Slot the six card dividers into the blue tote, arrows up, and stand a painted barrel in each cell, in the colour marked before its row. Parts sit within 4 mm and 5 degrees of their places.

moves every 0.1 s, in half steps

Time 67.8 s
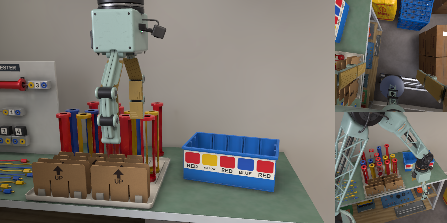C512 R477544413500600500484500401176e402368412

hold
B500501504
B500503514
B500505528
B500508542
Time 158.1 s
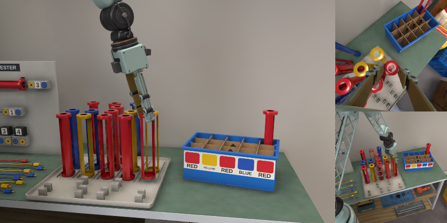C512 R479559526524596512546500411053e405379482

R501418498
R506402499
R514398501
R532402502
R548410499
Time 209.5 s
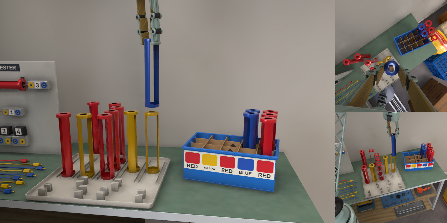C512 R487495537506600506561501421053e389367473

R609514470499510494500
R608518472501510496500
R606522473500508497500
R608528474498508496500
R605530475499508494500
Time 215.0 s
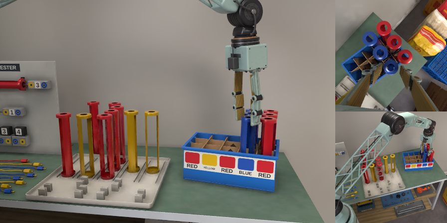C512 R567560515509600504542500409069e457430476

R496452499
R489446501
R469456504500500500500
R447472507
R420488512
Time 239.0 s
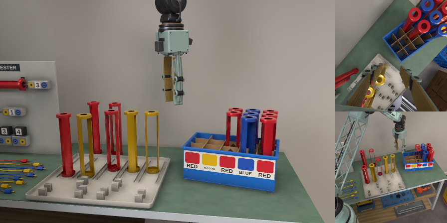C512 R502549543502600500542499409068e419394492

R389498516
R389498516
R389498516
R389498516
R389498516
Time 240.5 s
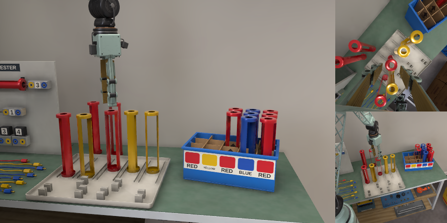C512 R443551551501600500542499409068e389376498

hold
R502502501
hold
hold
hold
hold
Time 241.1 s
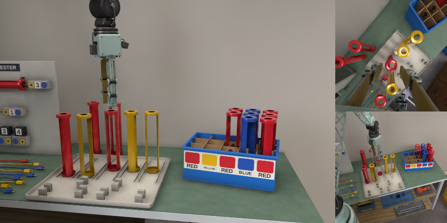C512 R443552551500600500542500409068e389377498

R500514500
R500528500
R500542500
R501544498
R501538498
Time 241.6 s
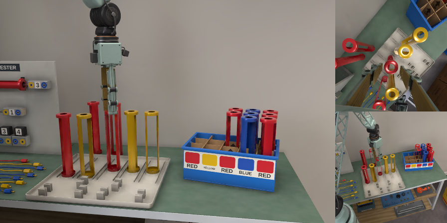C512 R443560551500600499542499409068e393380501

R500526500
R499510502
hold
hold
R500500500500500500478
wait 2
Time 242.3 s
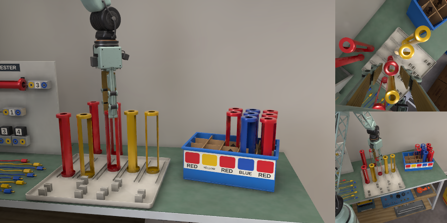C512 R443563551500600500542500409068e394382503

hold
hold
hold
R500498500
R501486498
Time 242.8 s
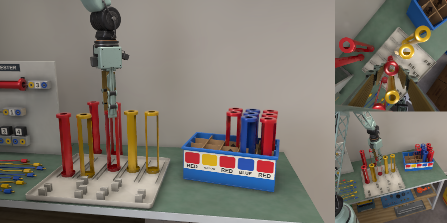C512 R443562551500600500542500409053e394382503

R500468500
R500438500
R500412500
R498394499
R500390500
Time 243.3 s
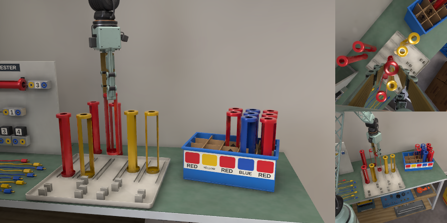C512 R443542551501600500542500409053e386374495

R502390501
R502388501
R500388500
R500388500
R500390500
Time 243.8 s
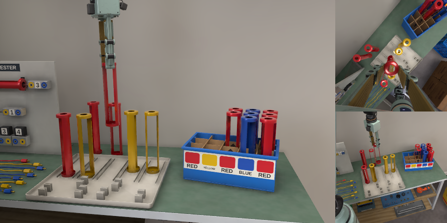C512 R443513551501600500542500409053e374364483

R500396500
R508414499
R522434494
R546460490
R566478483
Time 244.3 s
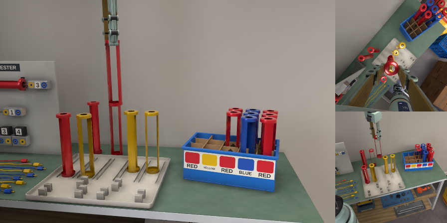C512 R447495550500600500542500409053e370360477

R590494475
R605500472
R610502471
R609502470
R607502469
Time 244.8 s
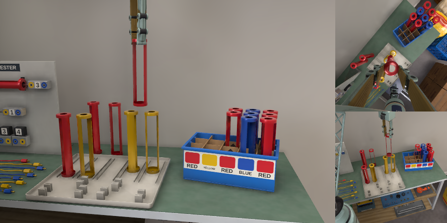C512 R476495542498600500542501409053e386367478

R609502470
R609506470
R610510471
R608518472
R606524473
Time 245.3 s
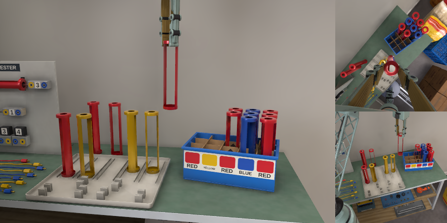C512 R504497534498600500542500409053e405377479

R605532472
R605536472
R601544474501500496500
R598548474
R595556475
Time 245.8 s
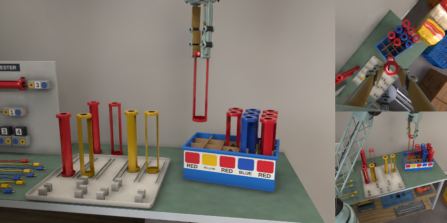C512 R530507527498600500542501409053e425393479

R592560475
R588564477
R584562479
R568558484
R550552488
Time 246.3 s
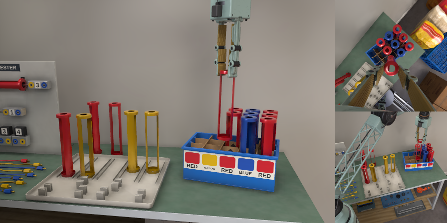C512 R551523521498600500542501409053e444412479

R526538495
R511522499
R500510503
R499504502
R499504502
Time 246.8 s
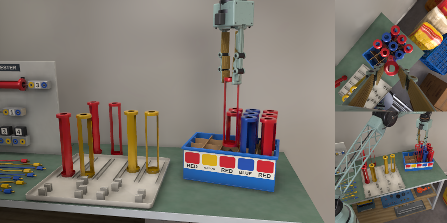C512 R553528521500600500542500409053e446415479

R500502500
hold
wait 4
R498498499
hold
hold
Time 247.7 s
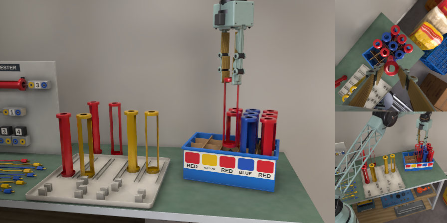C512 R553528521500600500542500409053e446415479

hold
R500502500
R497506500
R497516500
R500524500
R501536498
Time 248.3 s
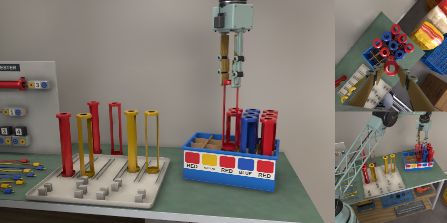C512 R553530521500600500542500409053e446416479

R500548500
R500566500
R500580500
R500586500
R500580500
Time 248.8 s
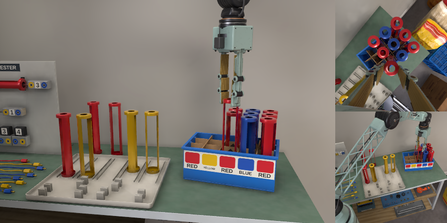C512 R553549521500600500542500409053e450422481

R500564500
R500548500
R500534500
R500522500500500500516
R500508500
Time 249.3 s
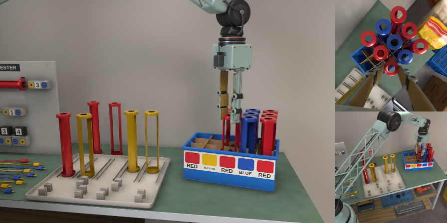C512 R553561521500600500542500409053e453427482

hold
hold
R500500500
hold
hold
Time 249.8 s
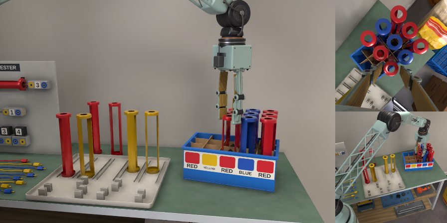C512 R553562521500600500542500409069e453427482

hold
hold
hold
hold
hold
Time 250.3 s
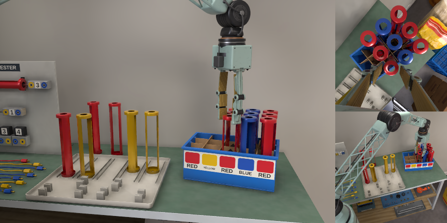C512 R553562521500600500542500409069e453427482

hold
hold
hold
hold
R500488500
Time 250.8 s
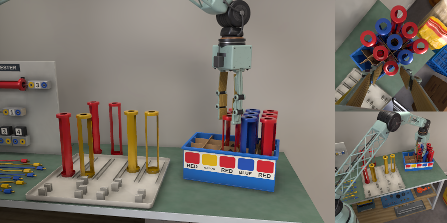C512 R553562521500600500542500409069e453427482

R500472500
R497452500
R492446504
R477456507
R459472514
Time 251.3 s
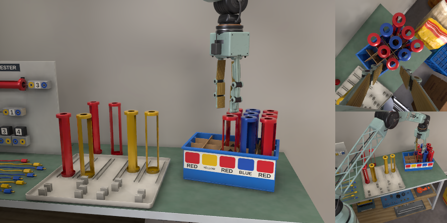C512 R550551522500600500542500409069e449421481

R435484523
R414492530
R403496534
R400496534
R399496533
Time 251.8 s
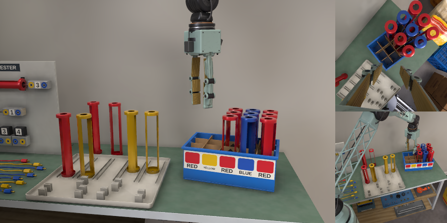C512 R530549529501600500542499409069e436406485

R398496535
R399498536
R400498534
R400496534
R402496533
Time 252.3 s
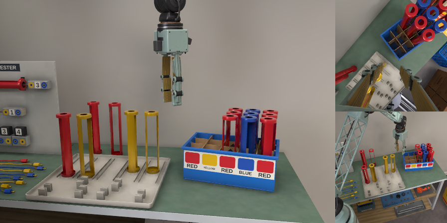C512 R501548539502600500542499409069e420393489

R407498532
R418500528
R439504521
R457512517
R477518510
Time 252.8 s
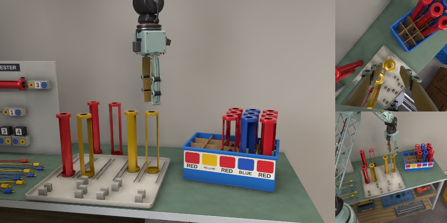C512 R483550544501600500542499409069e410387493

R489518504
hold
R500504500
hold
hold
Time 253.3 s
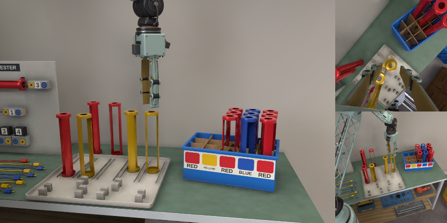C512 R483552545500600500542500409069e411388494

R498512499
R498526499
R500542500
R500546500
R500538500
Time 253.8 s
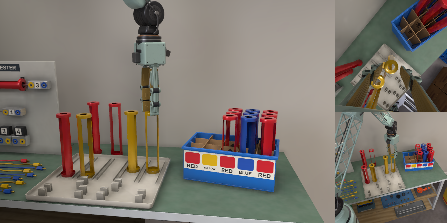C512 R482560545500600500542500409069e414392496

R500524500
R500512500
hold
hold
R500498500500500500478
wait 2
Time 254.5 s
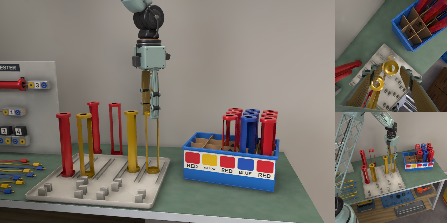C512 R482562545500600500542500409069e415393497

hold
hold
hold
hold
hold
R500498500
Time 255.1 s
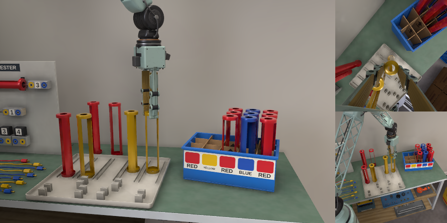C512 R482562545500600500542500409052e415393497

R500486500500500500494
R500468500
R500438500
R502412501
R506394502
